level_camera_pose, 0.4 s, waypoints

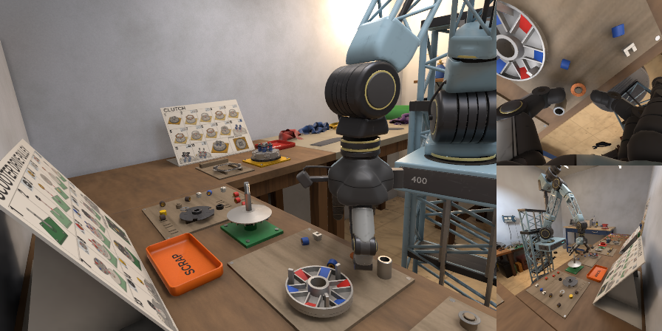R 171 298 467, 0 100 1, 24 -1 97, 40, tips 0 -35 158, 30 123 158, 0 29 159, -30 124 158. Base. Camera 321, -2 26 97, 100 9 0
R543575367500600501524499597040t500500500i500500500m500500500r500500500 B500500500

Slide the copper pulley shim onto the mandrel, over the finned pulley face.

R543575367501600501524499597036t500503499i500502500m500497501r500501499
